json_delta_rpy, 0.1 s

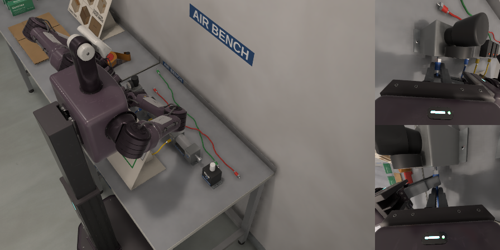R 301 359 48, 12 74 -67, 0 -67 -74, 7. L 332 365 51, 27 -53 -80, -1 -83 55, 14. Base. Camera -245 -933 1513, 38 50 -78, 80 -60 1

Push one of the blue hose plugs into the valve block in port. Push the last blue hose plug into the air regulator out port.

{"right": {"position": {"x": 0.1, "y": -0.3, "z": 0.0}, "grip": 0.24}, "left": {"grip": 0.00}}
